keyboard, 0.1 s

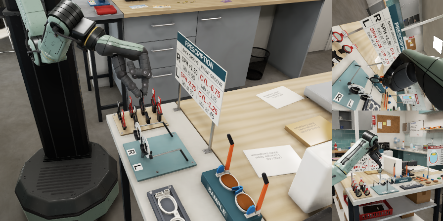R -58 410 679, 34 81 -48, 93 -19 32, 0, tips 20 47 148, 22 65 150, 8 53 79, -14 50 70. Base. Camera 1518, 2 57 82, 100 -3 0

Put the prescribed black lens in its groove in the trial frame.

> f7 s4
